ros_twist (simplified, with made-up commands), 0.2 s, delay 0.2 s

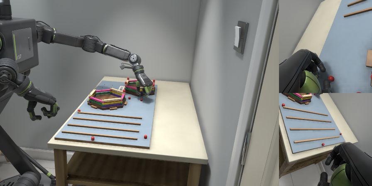R 352 -343 140, 1 0 -100, 76 65 1, 8, tips 18 30 107, 18 64 108, 7 43 74, -10 40 66, -21 39 60. L 644 253 36, 0 0 -100, -71 71 0, 9, tips 18 -30 106, 18 -64 108, 7 -44 74, -10 -40 66, -22 -39 59. Base. Camera 760 -1135 557, -9 94 -34, 99 11 5

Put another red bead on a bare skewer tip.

right_twist: {linear: {x: 0.000, y: 0.000, z: 0.000}, angular: {x: 0.00, y: 0.00, z: 0.00}}
right_gripper: {position: 0.009}
right_thumb: {thumb_x: 0.000, thumb_y: 0.000, thumb_z: 0.000}
right_index: {index_x: 0.000, index_y: 0.000, index_z: 0.000}
right_middle: {middle_x: 0.000, middle_y: 0.000, middle_z: 0.000}
right_ring: {ring_x: 0.000, ring_y: 0.000, ring_z: 0.000}
right_little: {little_x: 0.000, little_y: 0.000, little_z: 0.000}
left_twist: {linear: {x: 0.003, y: 0.000, z: -0.053}, angular: {x: 0.00, y: 0.00, z: 0.00}}
left_gripper: {position: 0.009}
left_thumb: {thumb_x: 0.000, thumb_y: 0.000, thumb_z: 0.000}
left_index: {index_x: 0.000, index_y: 0.000, index_z: 0.000}
left_middle: {middle_x: 0.000, middle_y: 0.000, middle_z: 0.000}
left_ring: {ring_x: 0.000, ring_y: 0.000, ring_z: 0.000}
left_little: {little_x: 0.000, little_y: 0.000, little_z: 0.000}
cmd_vel: {linear: {x: 0.000, y: 0.000}, angular: {z: 0.00}}
